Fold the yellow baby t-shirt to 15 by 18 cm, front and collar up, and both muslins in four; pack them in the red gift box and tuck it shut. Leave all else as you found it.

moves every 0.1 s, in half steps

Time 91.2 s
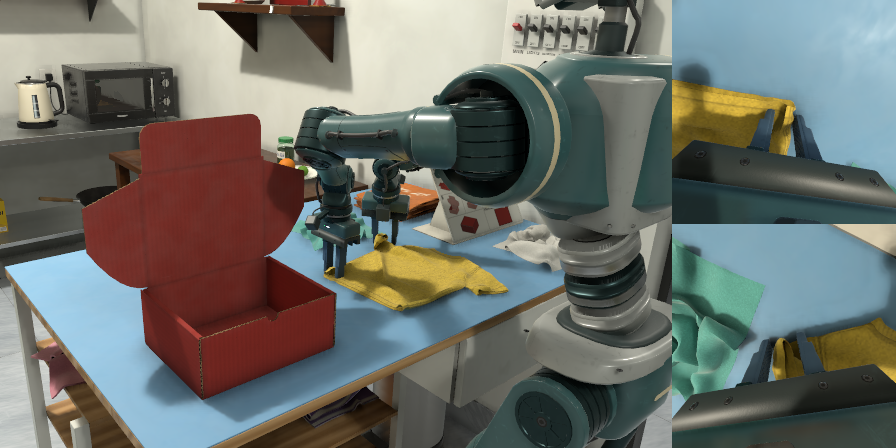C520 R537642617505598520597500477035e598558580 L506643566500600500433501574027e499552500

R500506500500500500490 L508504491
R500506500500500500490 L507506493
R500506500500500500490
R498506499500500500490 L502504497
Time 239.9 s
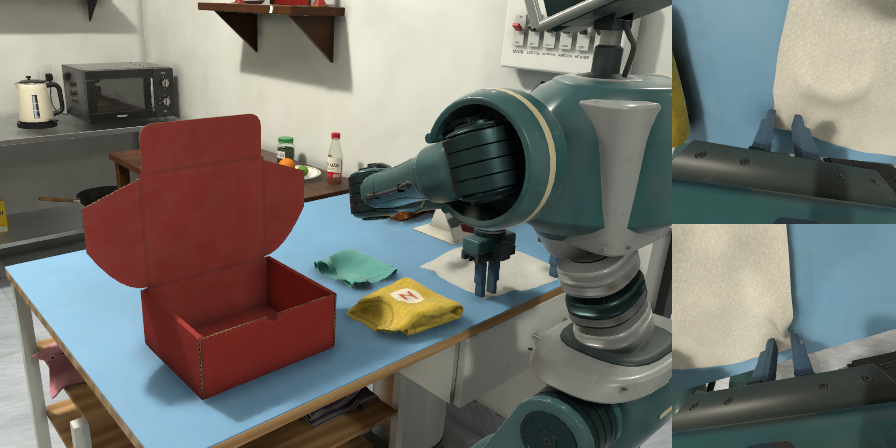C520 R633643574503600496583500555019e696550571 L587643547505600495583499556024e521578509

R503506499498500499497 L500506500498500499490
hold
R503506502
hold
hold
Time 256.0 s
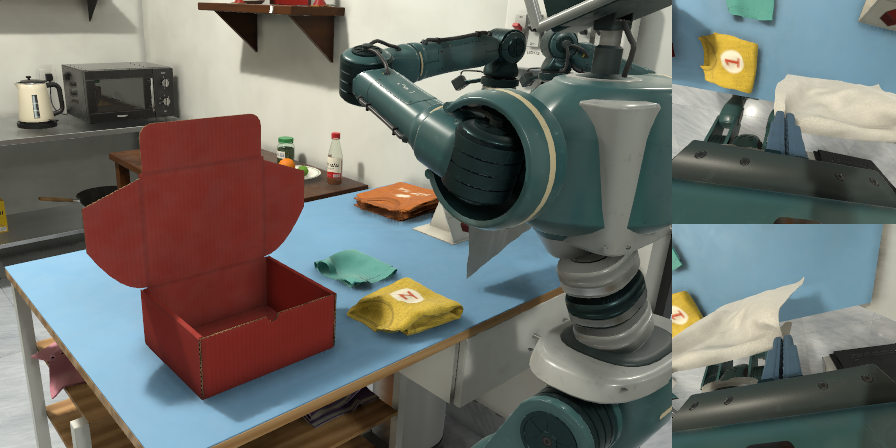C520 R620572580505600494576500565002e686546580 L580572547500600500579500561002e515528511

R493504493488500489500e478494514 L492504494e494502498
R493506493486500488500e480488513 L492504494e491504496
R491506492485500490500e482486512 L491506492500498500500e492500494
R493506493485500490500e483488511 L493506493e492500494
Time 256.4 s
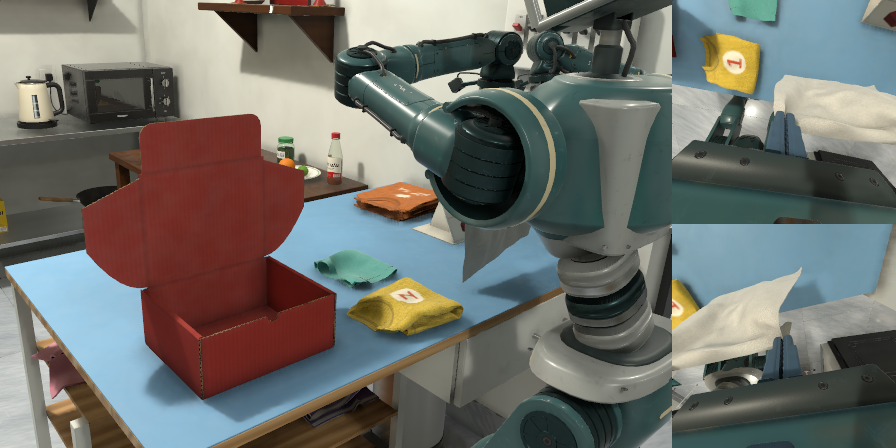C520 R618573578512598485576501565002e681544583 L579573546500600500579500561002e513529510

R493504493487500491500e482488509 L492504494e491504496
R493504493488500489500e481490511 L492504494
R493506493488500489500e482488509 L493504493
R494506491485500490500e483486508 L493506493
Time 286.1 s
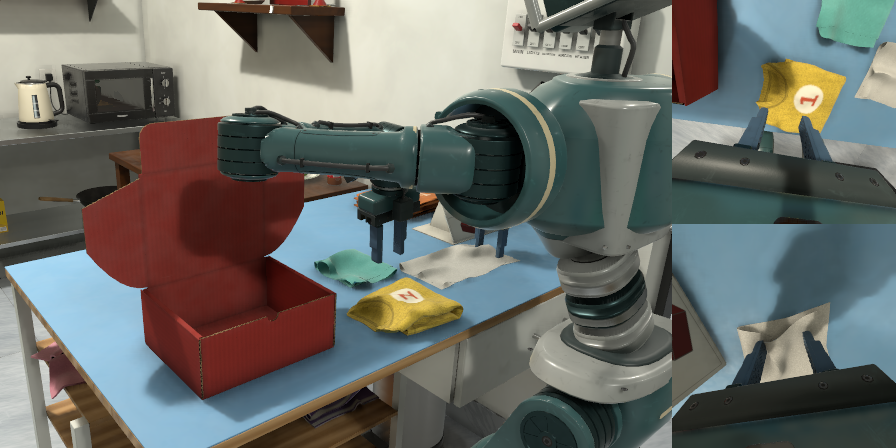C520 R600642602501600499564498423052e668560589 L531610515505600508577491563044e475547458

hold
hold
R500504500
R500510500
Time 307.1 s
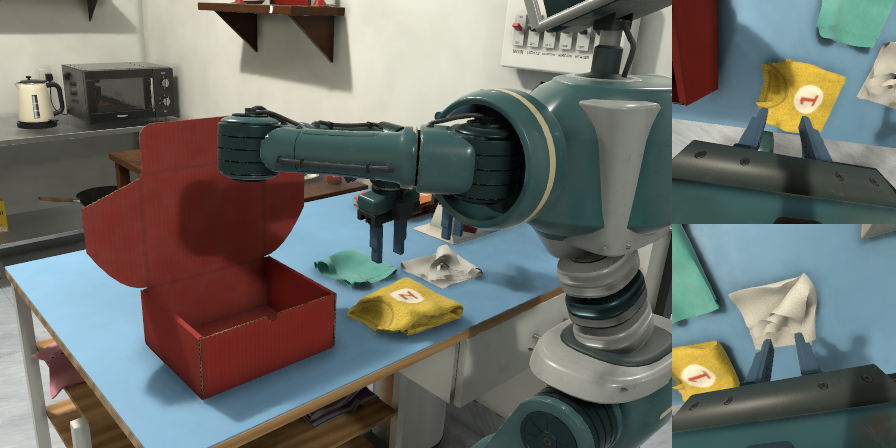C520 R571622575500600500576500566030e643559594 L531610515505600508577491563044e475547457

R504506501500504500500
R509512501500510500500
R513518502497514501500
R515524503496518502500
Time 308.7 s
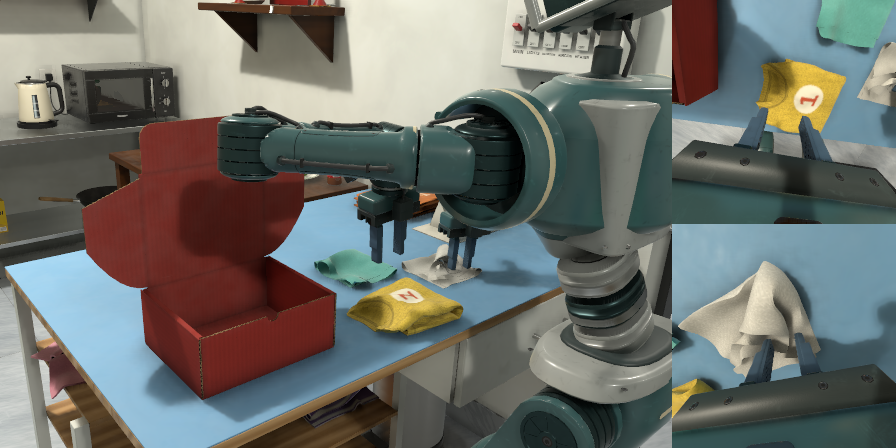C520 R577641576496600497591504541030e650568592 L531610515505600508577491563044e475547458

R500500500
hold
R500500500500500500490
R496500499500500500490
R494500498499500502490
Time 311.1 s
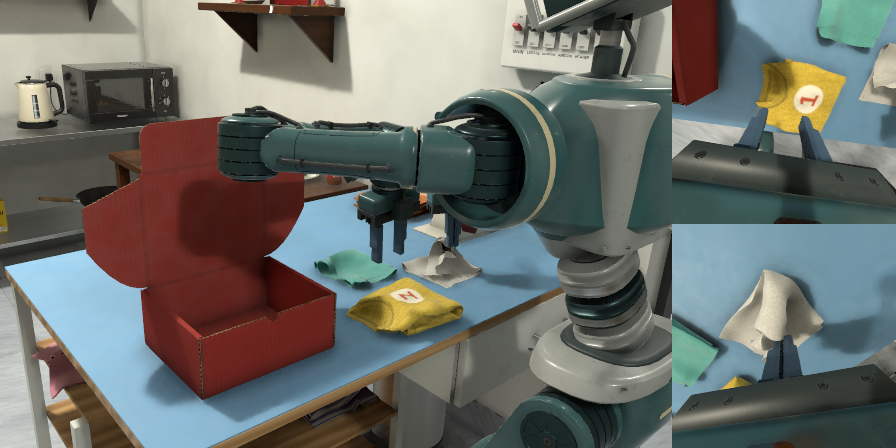C520 R572627576507600499599494513002e640564594 L531610515505600508577491563044e475547458

R481484504501530491500
R479486503500528493500
R479492503500528493500
R481496504500530493500
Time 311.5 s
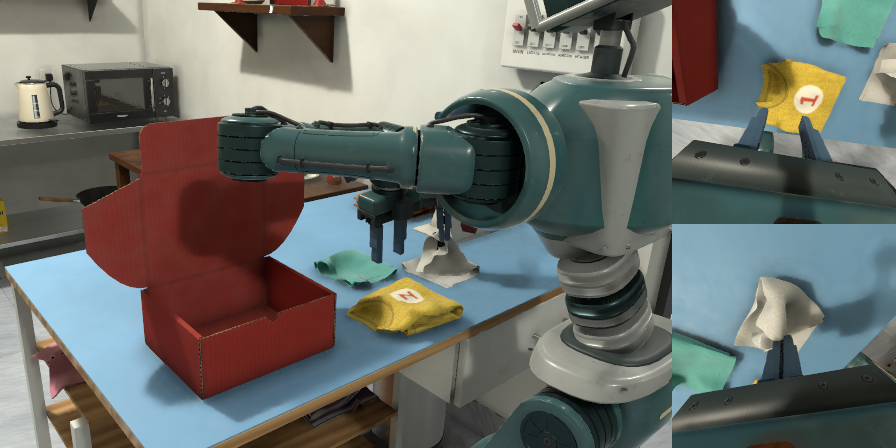C520 R568624577512599497599488493002e633563593 L531610515505600508577491563044e475547458

R478500504501528491500
R478504504501528491500
R476506503501528491500
R473506504499528490500
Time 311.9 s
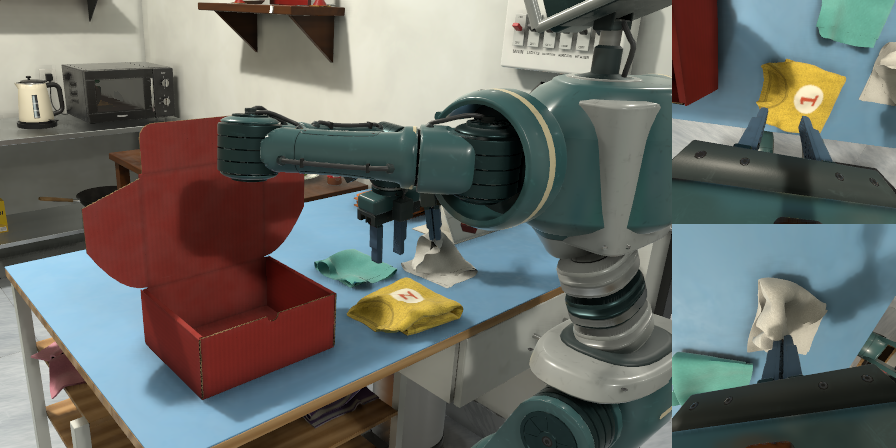C520 R562625578518598494593481468002e626564592 L531610515505600508577491563044e475547458

R473508504499528490500
R474510502501528491500
R478510500501528491500
R478512500501528491500
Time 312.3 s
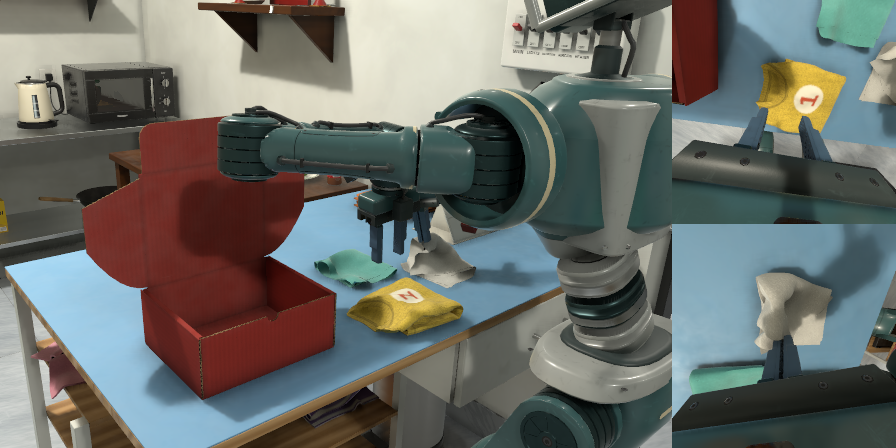C520 R557626579524597490582474449002e617566590 L531610515505600508577491563044e475547458

R479516498500526493500
R481518497499522494500
R481522497498522496500
R483524496498520496500
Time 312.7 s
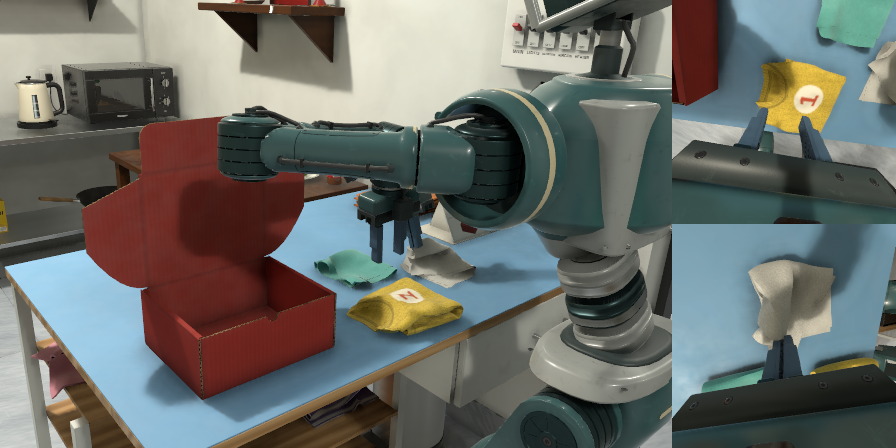C520 R552630579526595484570470435002e611568587 L531610515505600508577491563044e475547458

R488520497499516497500
R491514496499512497500
R496508499
R498504499500502500500
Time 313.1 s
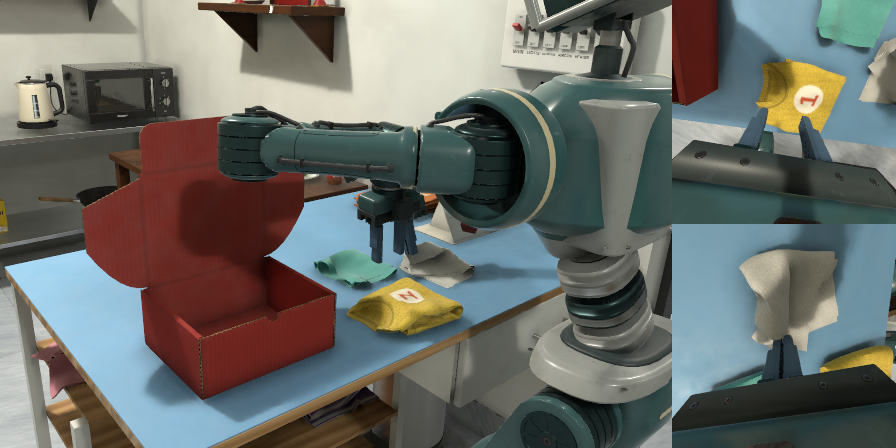C520 R550634578527594481563468429002e609570585 L531610515505600508577491563044e475547458

hold
R500500500
R502498501 L500500500500500500460
R506492502499498502500 L503502502502500501460
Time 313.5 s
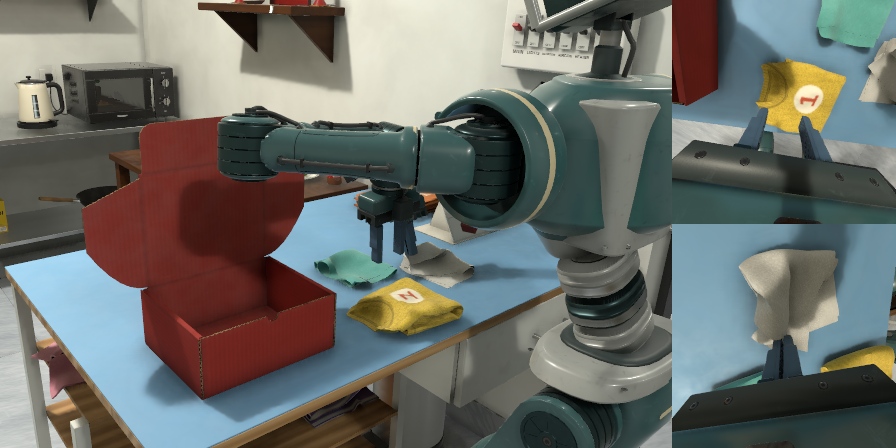C520 R550634578527595481563468429002e609570585 L531610515505600508577491563044e475547458

R511484502496496502500 L507504507506500502460
R519478503492492504500 L511508512508500503500
R524472504491490506500 L514510514509498504500
R528472504491490506500 L518508517512500503500
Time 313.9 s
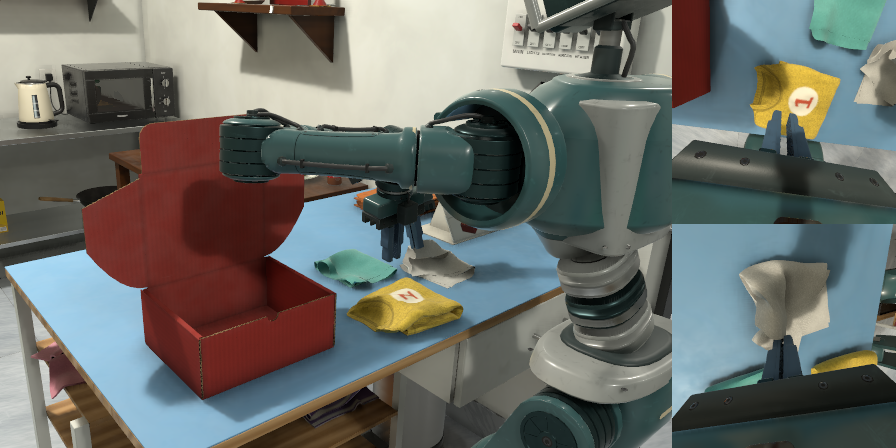C520 R553630579525595479567468433002e614568588 L532612517503599512577490563009e475549460

R529476503491488506500 L521508519512500503500
R531478501492486504500 L523510523512498503500
R534478503491486503500 L526512527514498504500
R535480502489486505500 L527512528514498504500
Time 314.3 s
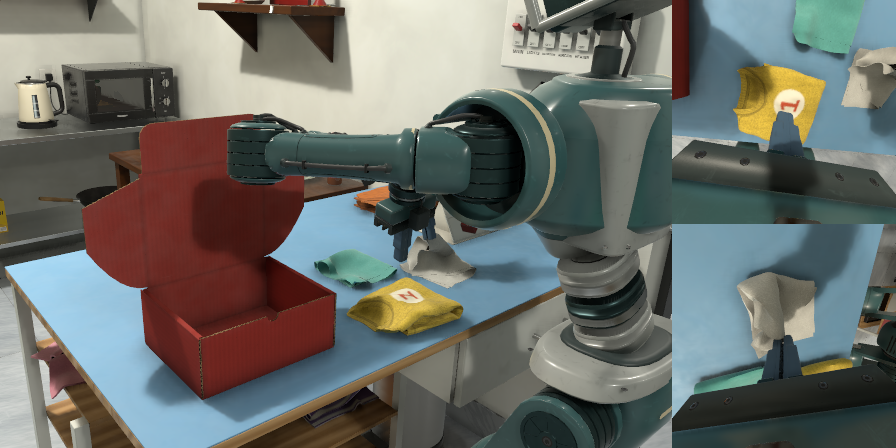C520 R560625579523594475574467442002e623567591 L537614522500598521577486563000e477551466

R533484500489486505500 L529512529512498503500
R525490495491488503500 L528512530512498503500
R516496494491488503500 L527512528512498503500
R508506488492490502500 L527514528514498504500e518514538
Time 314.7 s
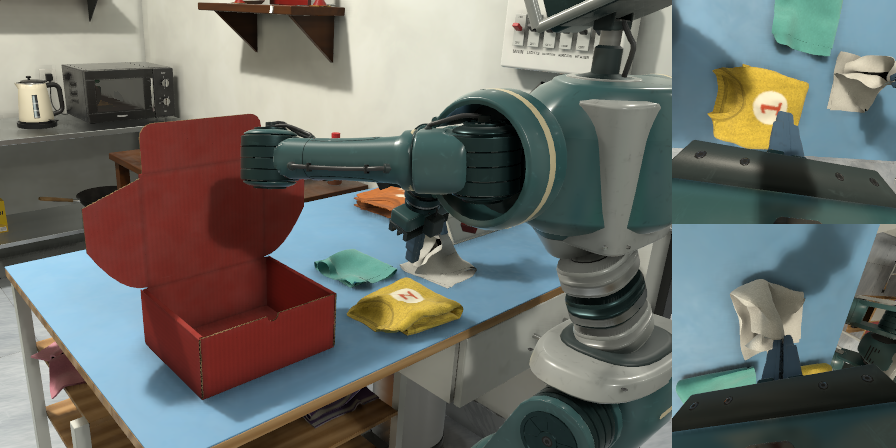C520 R566622578522593470581465454002e629566592 L544617529497595532576482562000e481555475

R501514484493492500500 L527514528513498506500e520510542
R495520482496492499500 L527514525513498506500
R492522483496492499500 L526514527513498506500
R492524483494492501500 L526516527511498505500
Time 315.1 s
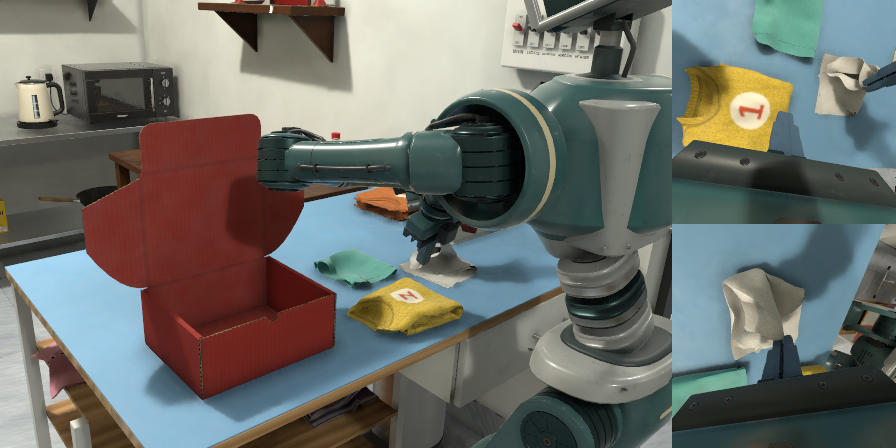C520 R566625575524591467584463460002e627569591 L550620535492591541576479562000e486559484

R493524486494492501500 L527516525511500505500
R493522486494492501500 L526516527511500505500
R493520486494494501500 L526516527511500505500
R493520488496494499500 L526516527511500505500
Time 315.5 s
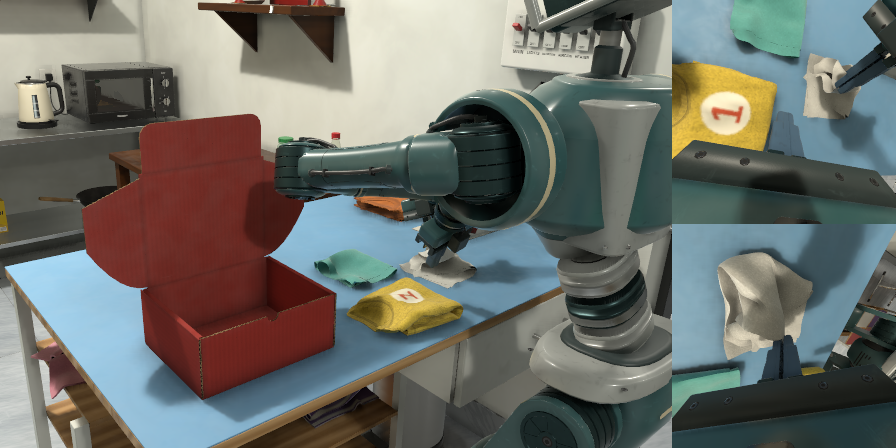C520 R564630571526590465586462467002e624572590 L556624541488587548576477560000e492564491

R494518491497494501500 L524514525511500505500e529514529
R494516491497496501500 L519512522508500503500e523510523
R496512492497496501500 L513508516506500502500e516506515
L507504507e512506508
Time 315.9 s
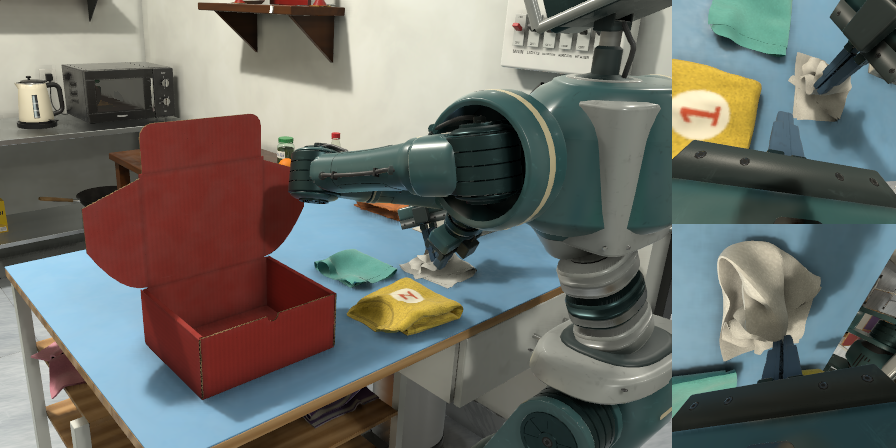C520 R563634570527589463588462471002e622574588 L561627545486583554577475559000e497567496

hold
hold
hold
R498498503500502500500 L494500501501500496530
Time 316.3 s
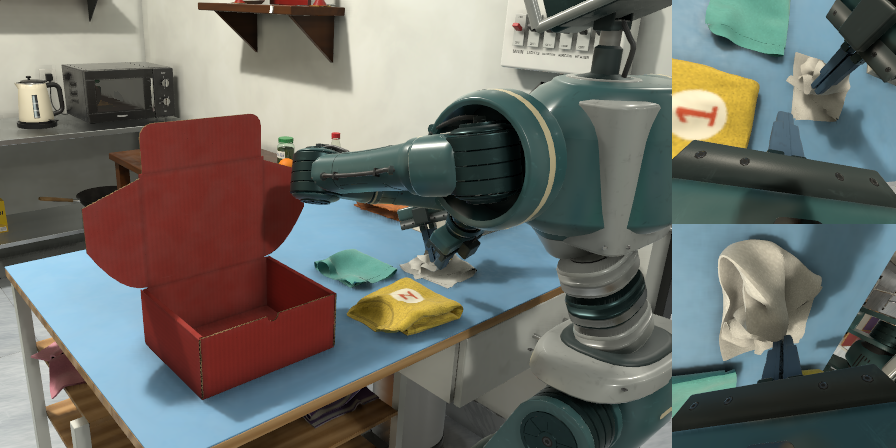C520 R563634570527589464588462471002e622574588 L561627546486583554577475559000e497567496

R495494504500506500500 L489498502501502491500
R491490506500508500500 L481496504503502488500
R489488509500508500500 L477496506504504483500
R486486510500508500500 L476496508502504482500
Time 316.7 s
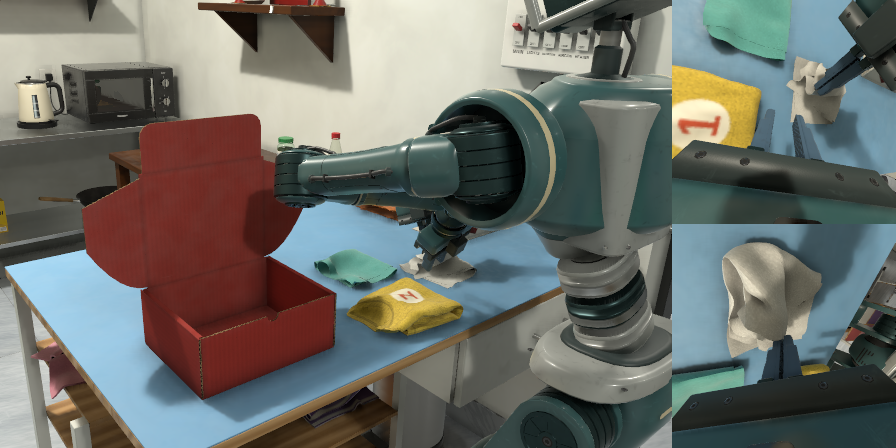C520 R561632571525589462586462467002e621573589 L557626547495583556575467557026e491566489

R486486510502510501500 L476496508502504482500
R488488511502510501500 L477496509502504482500
R487490513500510500500 L477496509503504481500
R484490513500510500500 L479498510503506481500e474488456
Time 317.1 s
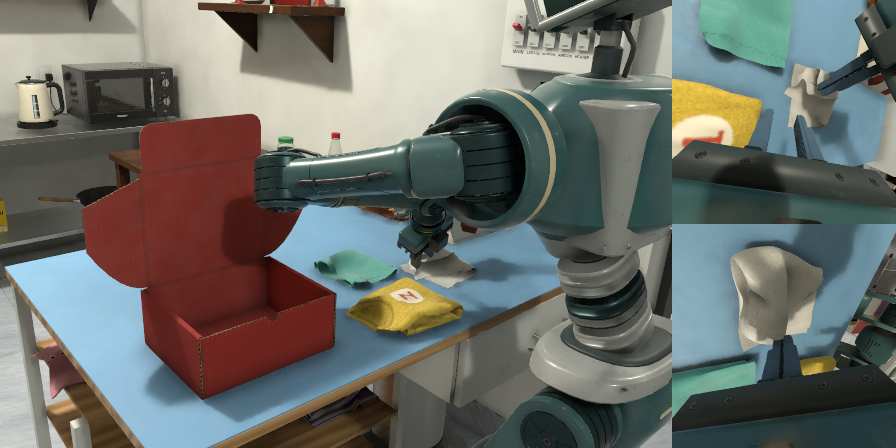C520 R558629574521589461583462459002e620572589 L551625549510581557571454554030e484565479

R483490515500512500500 L480500508503506478500
R483492515499512502500 L480498508501504477500
R482492517499512502500 L482496509502504475500
R480492520501514503500 L483496511502506475500
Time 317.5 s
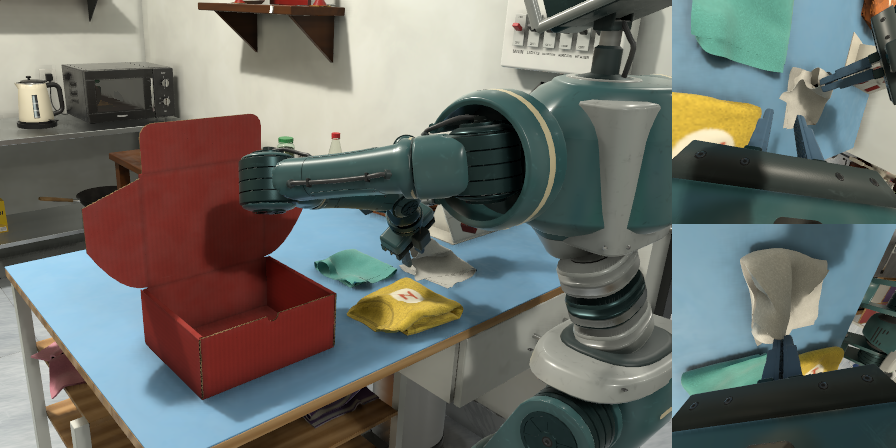C520 R554627578517589459579463452002e618571588 L547625551527577558563441550030e480563470

R480492520501514503500 L483498508501506477500
R486494514499510502500 L486498507502504482500
R489496509499506502500 L491498506502502487500
R494498506500504500500 L495498504501502491500
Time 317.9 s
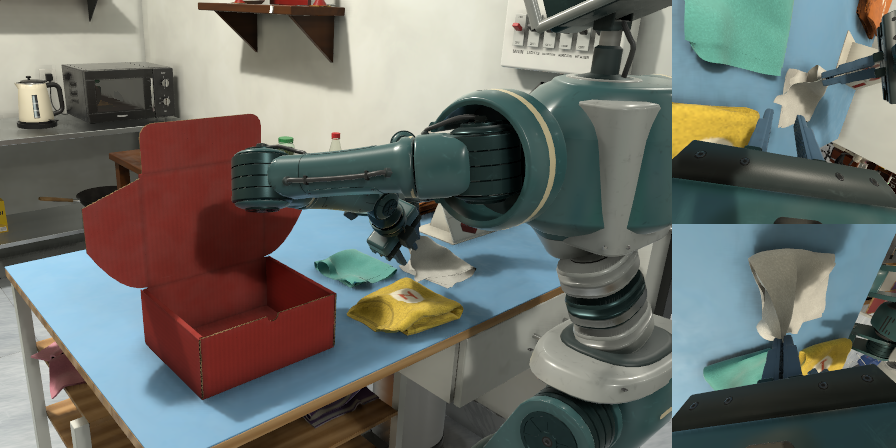C520 R550626581512590457576464446002e616570588 L545624552538572558556432548030e478561465

R498500503
L500500500500500500500
hold
hold
R502496501499500502500 L503500499499498504500
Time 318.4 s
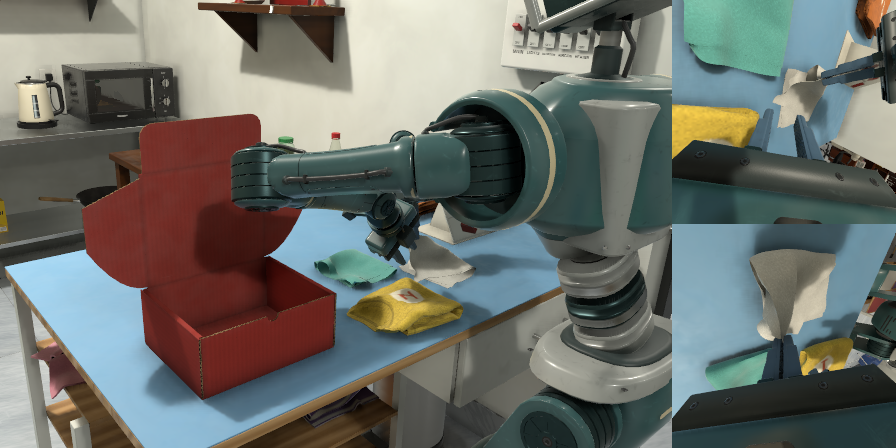C520 R550626581512590457576464446002e616570588 L544624553538572558556432548030e478561465

R503490502498502503500 L507502497499498509500
R508484506497502505500 L509502497497496512500
R509482508497502505500 L511502498497494515500
R511482509498504506500 L513502499499496516500
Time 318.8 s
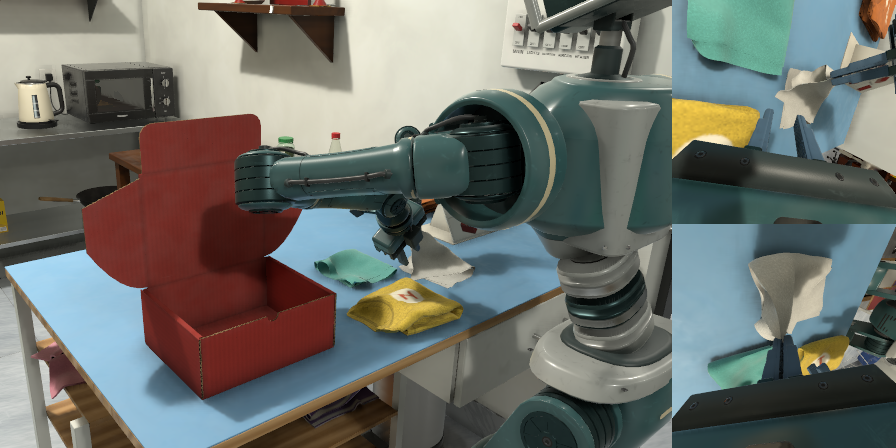C520 R552623582509589455576465446002e619569589 L546624552530576558560438550030e479563468

R511482509497504508500 L513502499499496516500
R511482509496502507500 L514500497499494516500e511498531
R511484509496502507500 L513500499499494516500e514500533
R512486511498502506500 L514500500499496516500
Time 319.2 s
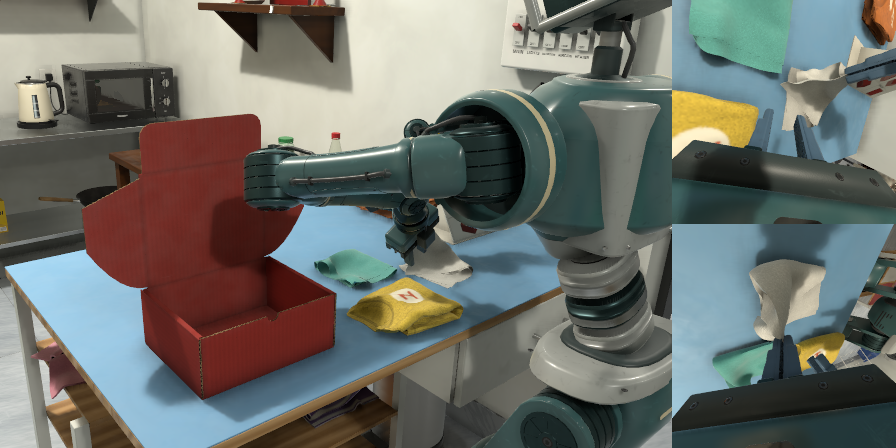C520 R554619584503588453577468445002e625568591 L549625552518579558566446553030e482563474

R513486509498504506500 L517502499498496513500
R513486509498504506500 L516502501498494513500
R515488510498502506500 L516500501500494514500
R517488511498502506500 L516500501499496516500
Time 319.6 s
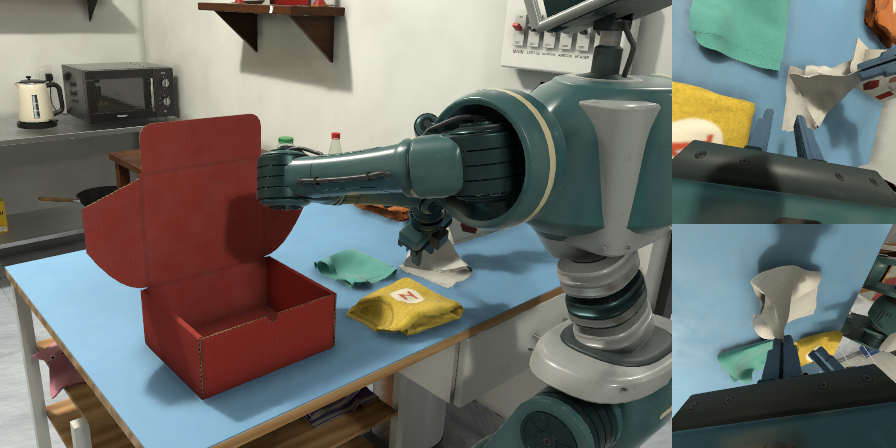C520 R557616586498588452577471443002e630568592 L552625552509581558568453556030e486565481

R517488511497502508500 L516502501498496513500
R513492509497502505500 L513502502499496512500
R508496506498502503500 L512502501499498509500
R503496502
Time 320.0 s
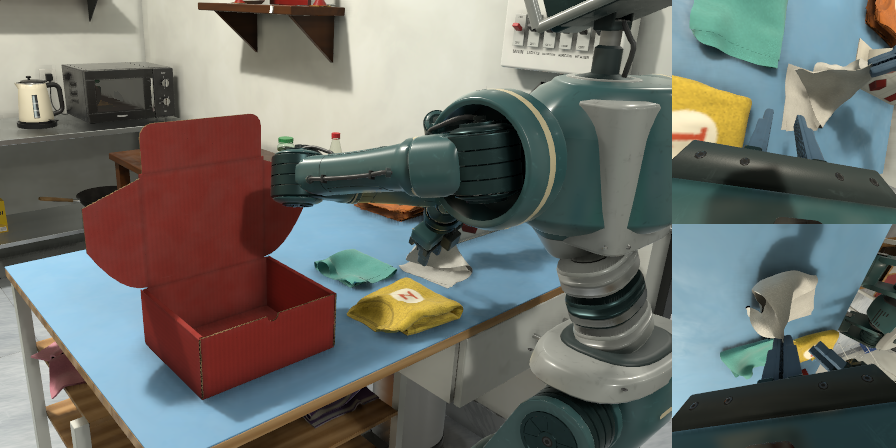C520 R560614588494587451577473443002e635567592 L556625552499582557571460558030e490566488

R502498501
hold
hold
hold
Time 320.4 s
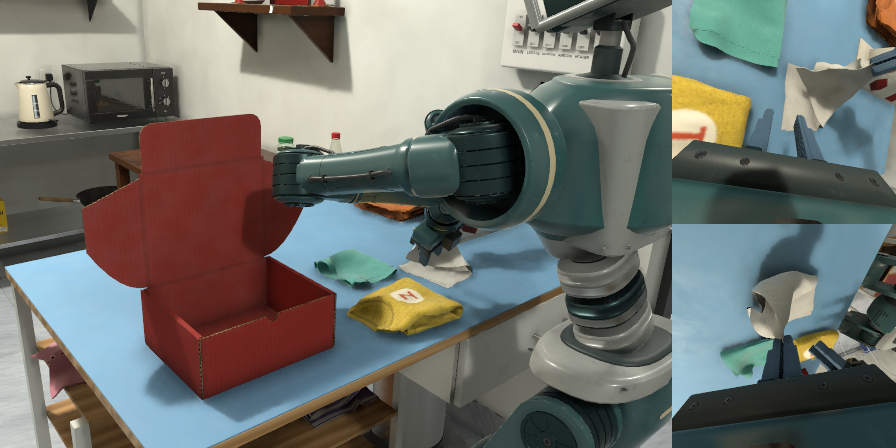C520 R560614588493587450578473443002e635567593 L556625552498582557572461558030e490566488

hold
R503498502503494502500 L497498501501504503500
R508494506506488506500 L494496501498508506500
R515490510509480508500 L493496500494514508500
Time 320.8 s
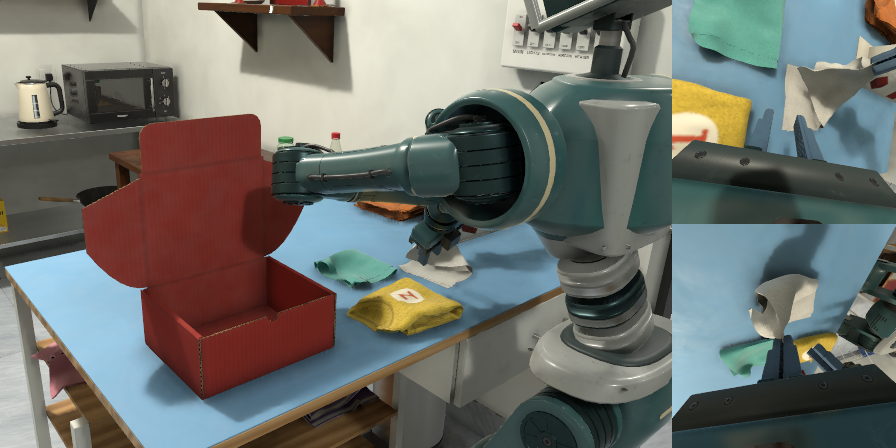C520 R561614589493588452581476446002e636567593 L556625552498582557574463556030e490565488

R518488512512474511500 L492494502492518512500
R521488512513472513500 L491494503492520512500e497466508
R521488512511472512500e521484504 L491494503492522512500e497462508
R520490513511472512500 L489494505492522512500
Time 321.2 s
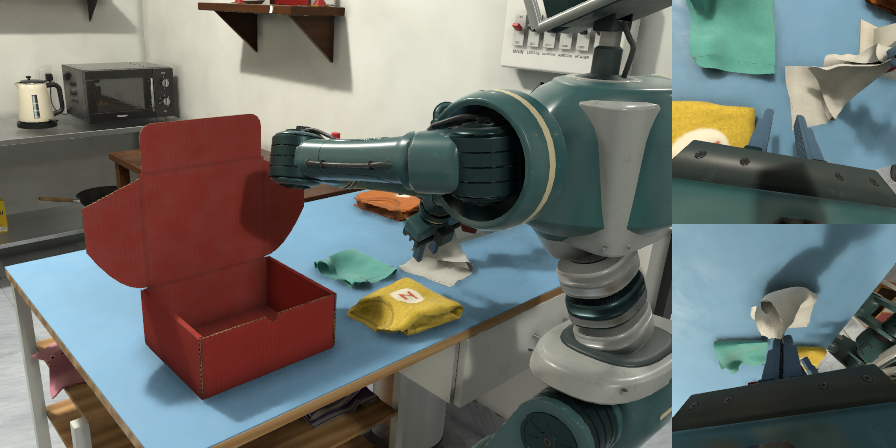C520 R566611591494591459592489462002e640564593 L554624553499585552585473545030e489558490

R520492513511472512500 L490496508492520512500
R520494513512472511500 L491496506491520511500
R520496513514470512500 L491496506491520511500
R519496510513470513500 L490496508492520512500
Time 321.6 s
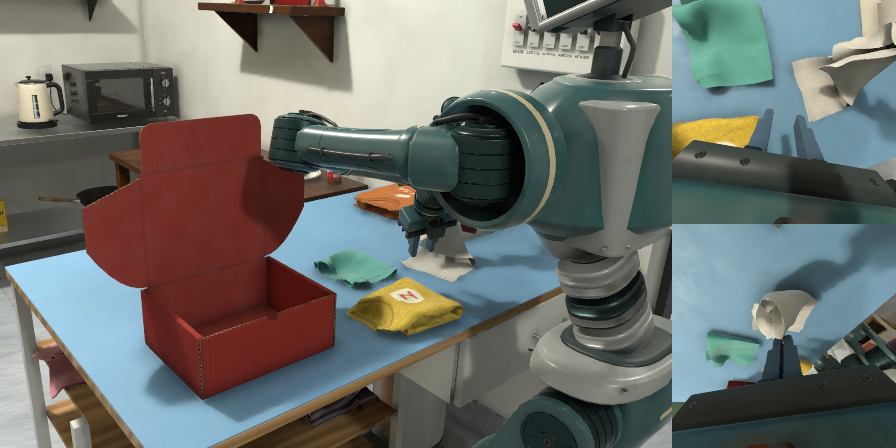C520 R570609594494594466599500483002e645563594 L551623554500588547593483533030e489552491

R521498512511472512500 L492498509492522512500
R520500513511472509500 L492498512492522509500
R520502513511470509500 L494498513490522508500
R521504512509470508500 L492496512490524508500
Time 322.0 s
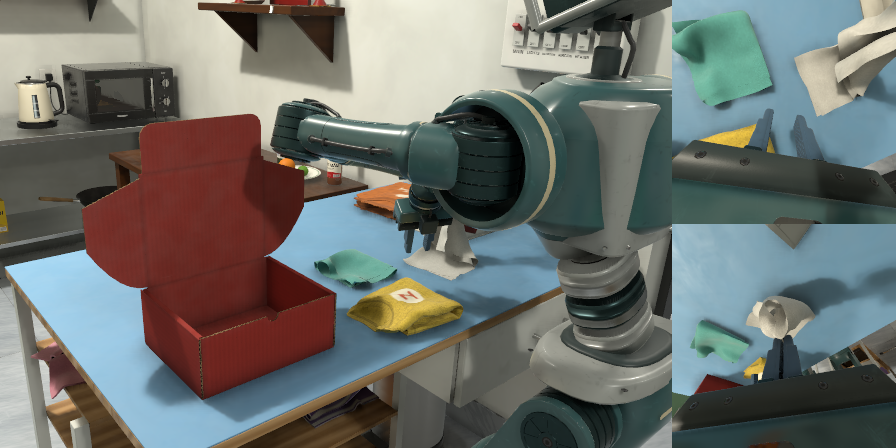C520 R574609597493596473599509506002e651562593 L550622556500591541598492517030e491548493

R523504513510470507500 L494498513491524506500
R523502513512470508500 L493498514491524506500
R521502512511470509500 L494498516490524508500e511478512
R521504512511470509500e525496495 L494498516490524508500
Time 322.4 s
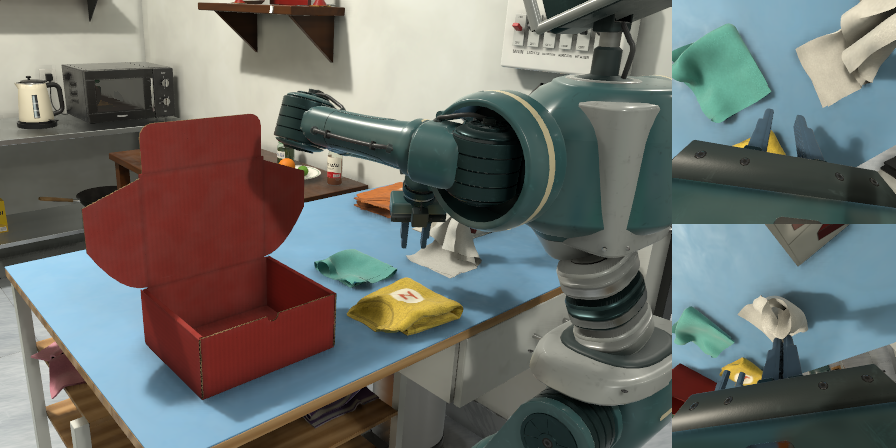C520 R579610599492597479594514530002e656562592 L548622560503594534600498498030e492544495

R521504512509470508500 L493498517488524507500
R521506512509470508500 L493498517491524506500
R519508510512468508500 L494502516491524506500
R518506512512468508500 L495500518491526506500
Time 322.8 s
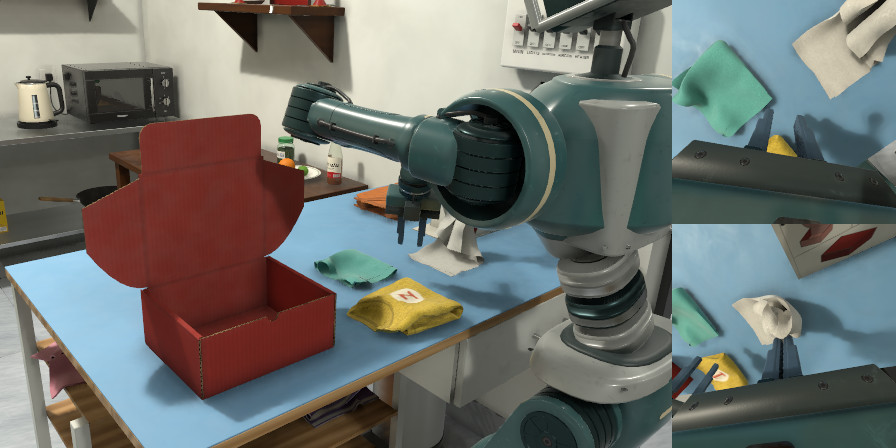C520 R584611602490598484583517553002e661561591 L547622563504596527598502480030e495542498

R519508510507470507500 L495500518489528505500
R519510510506470506500 L495504518491530503500
R519514510508468506500 L497508519492530502500
R519518508508468506500 L497510519491530503500
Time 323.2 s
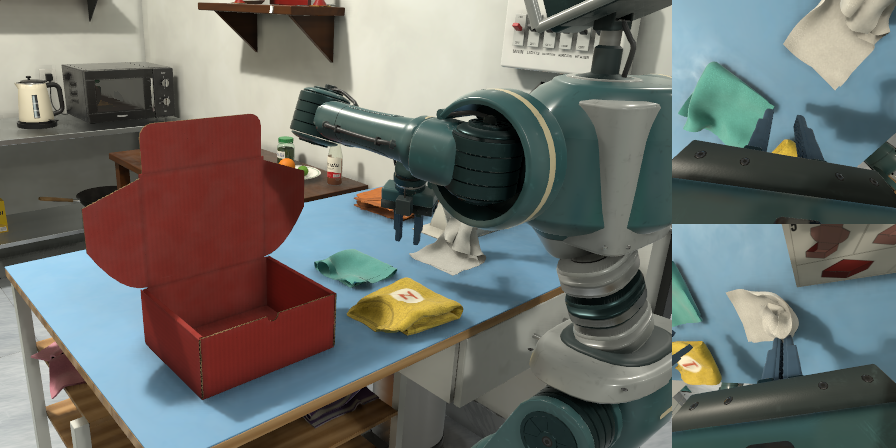C520 R588614604488599488567517572002e666561590 L546623568506598519591502458030e498544501

R517520507506468506500 L498510521491532503500
R516522508506468506500 L500514522490532501500
R516524508507468504500 L500516522490530501500
R511518505507474504500e513478499 L498512518493524503500
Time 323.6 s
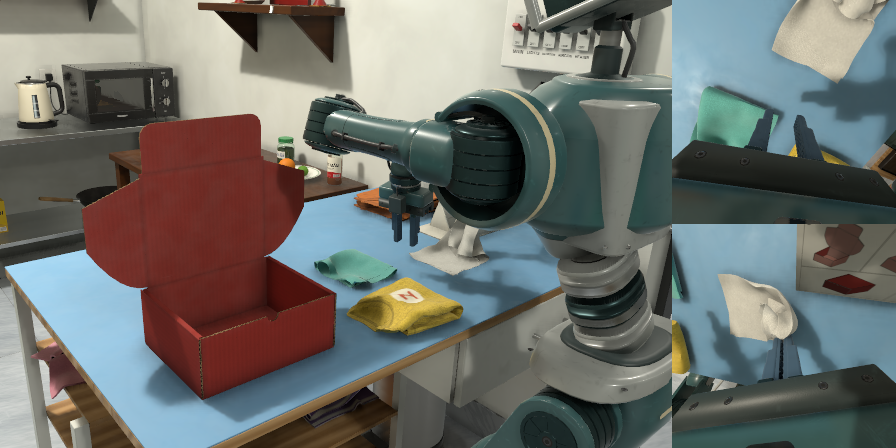C520 R592619606487599489546516587002e670561588 L546626572509599509578499438030e503549505

R508512503505482503500e508466503 L498508513496516502500
R505504503e503476502 L500504507497508501500
R502502501
hold
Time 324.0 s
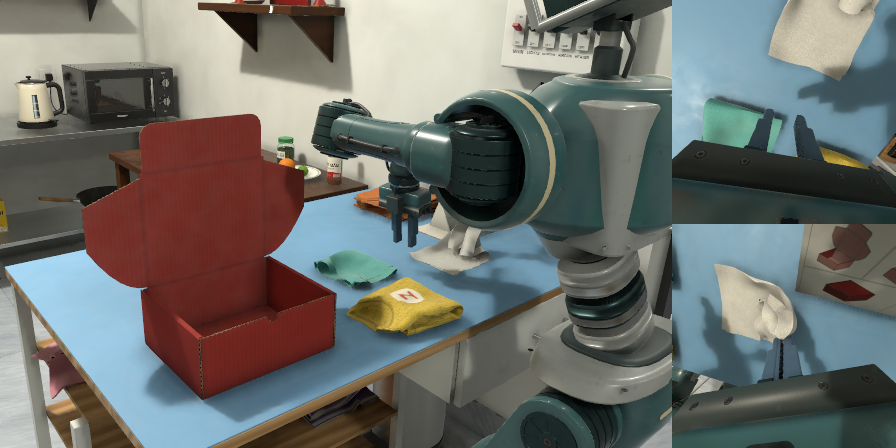C520 R593620606486599490539515591002e671556588 L546627574509599506573498432030e506550507

hold
hold
hold
L502500508503502499504
L507500519504504498500
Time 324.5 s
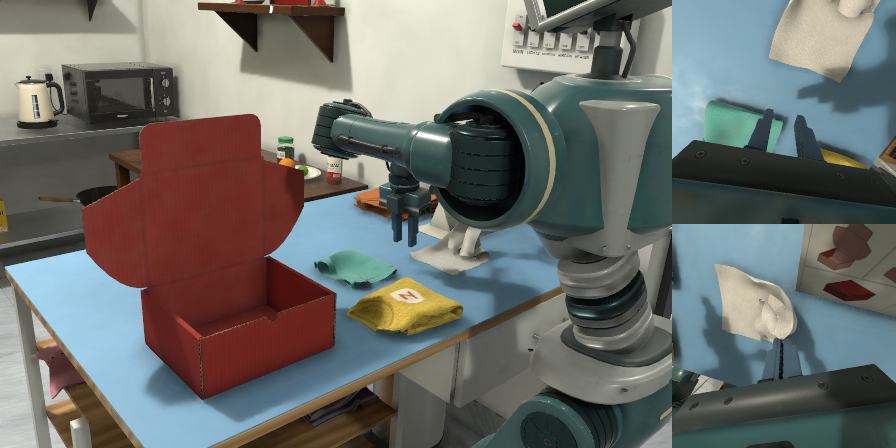C520 R593620606486599490539515591002e671556588 L546627575509599508572499431034e506550507

L513502528505506496500
L515504536506508494500
L516504537506508494500
L515506536506508494500
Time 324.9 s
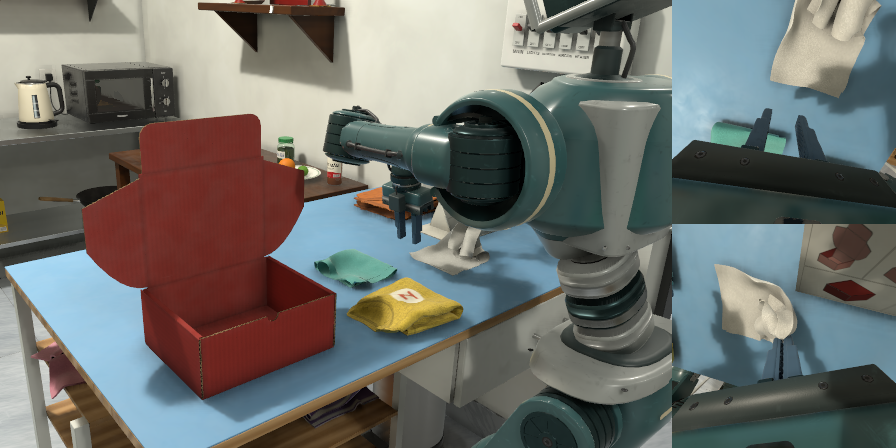C520 R593620606486599490539515591002e671556588 L550627583514598511568499427034e510554510

L515508536506508494500
L514510533507506493500
L513512530506506494500
L512516529505504496500
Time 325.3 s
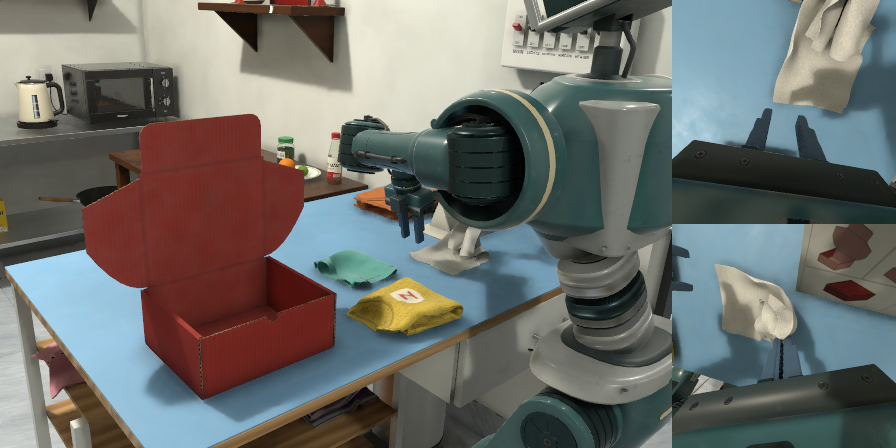C520 R593620606486599490539515591002e671556588 L552630589518597514565499424034e516558513

L513520530505504496500
L513524528505504496500
L510522521504502498500
L506516513504502498500
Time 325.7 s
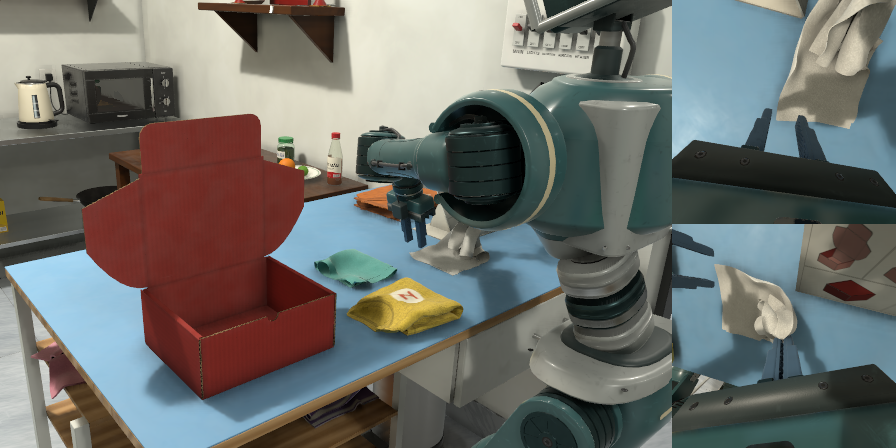C520 R593620606486599490539515591002e671556588 L555635596522596516563499422034e524563516

L502508508
hold
hold
hold
L502504501
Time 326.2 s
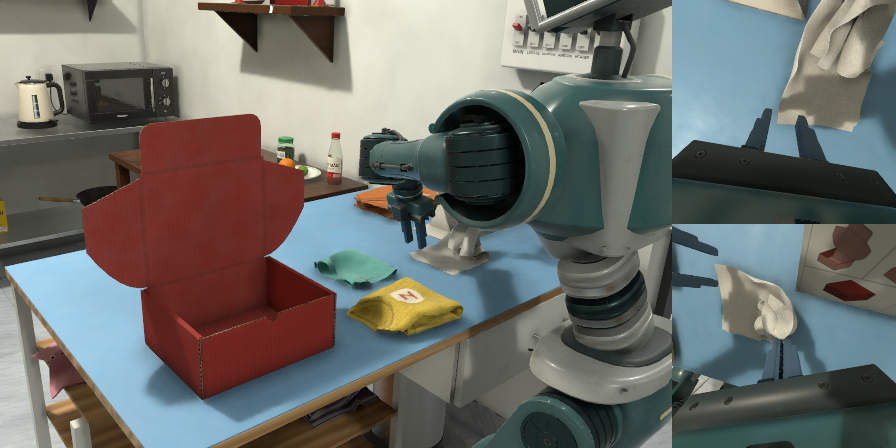C520 R593620606486599490539515591002e671556588 L555635596522596517562500422034e525564516

L502510504
L504518505501500498500
L506522506502500497500
L507520504502500497500
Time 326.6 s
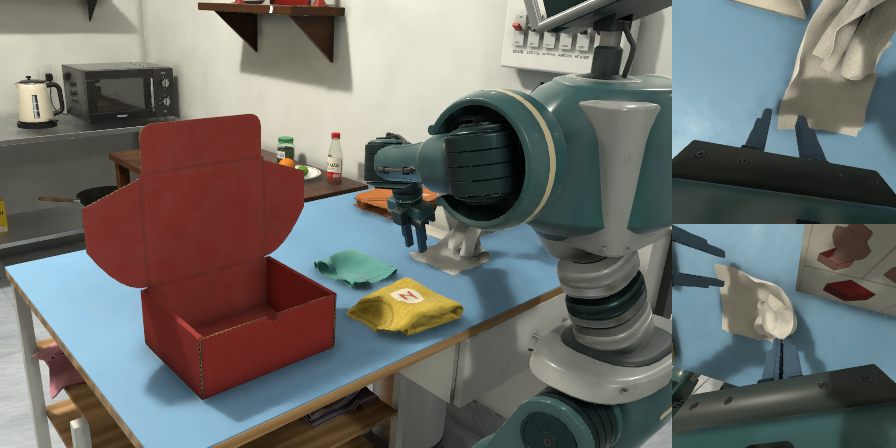C520 R593620606486599490539515591002e671556588 L556638597523596518562500422034e528566516

L505514503
hold
L500502500
hold
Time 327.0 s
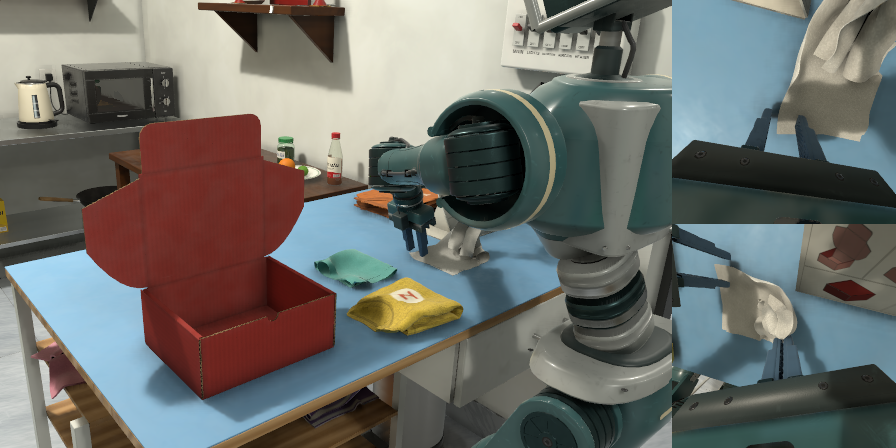C520 R593620606486599490539515591002e671556588 L557641598524595518562499422034e530568516

hold
L500502500
L502506501
L502508501
hold
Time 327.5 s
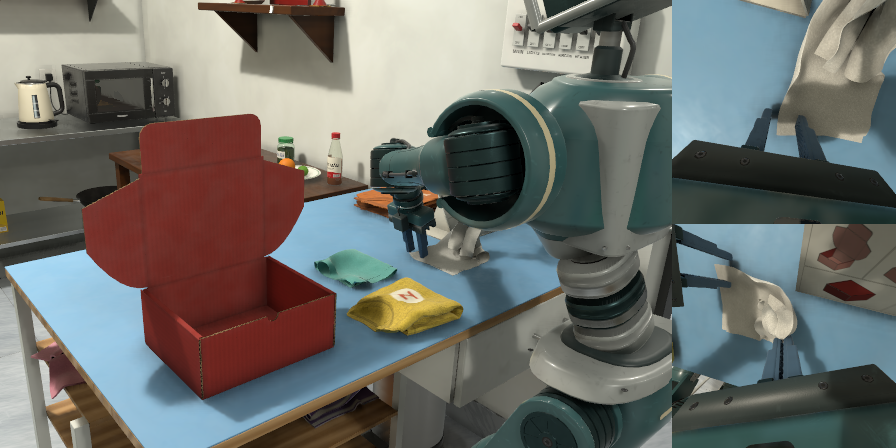C520 R593620606486599490539515591002e671556588 L557642598524595518562499422034e531568516

hold
hold
L500502500
hold
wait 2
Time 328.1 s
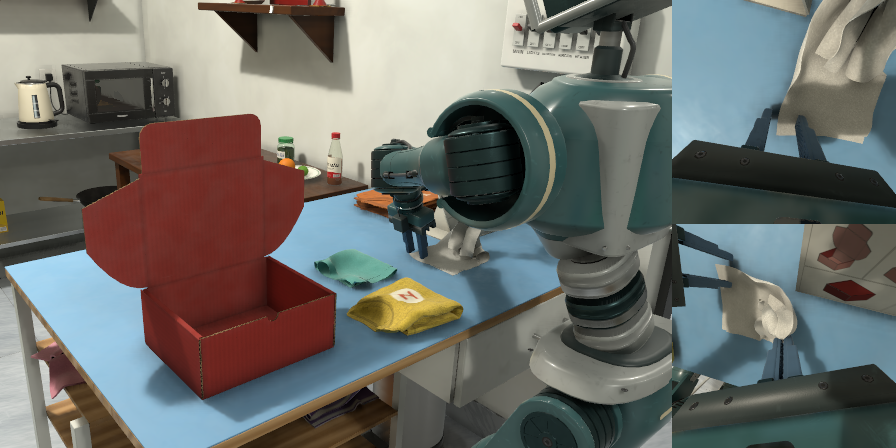C520 R593620606486599490539515591002e671556588 L557642598524595518562499422034e531569516

L501500498500500500466
L502500497
L503500495
L507500493
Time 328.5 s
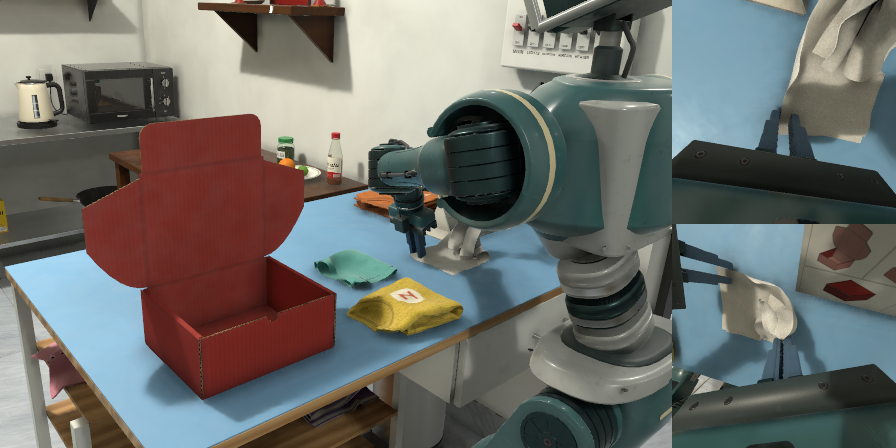C520 R593620606486599490539515591002e671556588 L557642597524595518562499422015e529569516

hold
L502502497
L501504498
hold
L500504500
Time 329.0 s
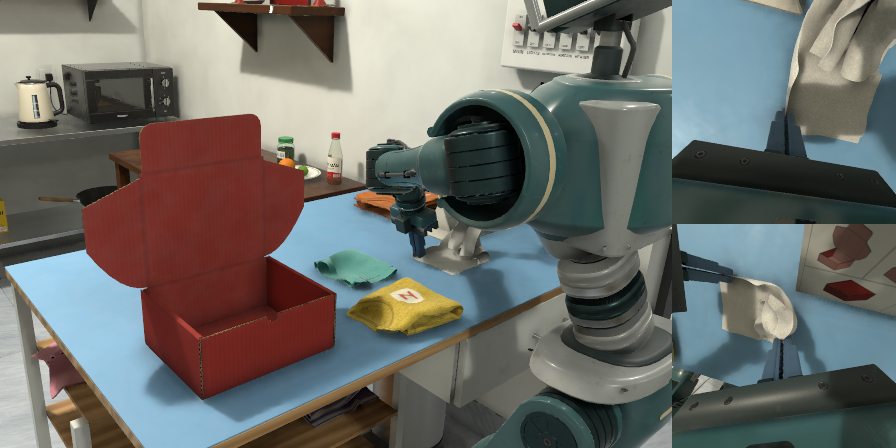C520 R593620606486599490539515591002e671556588 L558642596524595519562500422002e528568516

hold
hold
hold
R503498499 L499494497
R504494498 L499482494
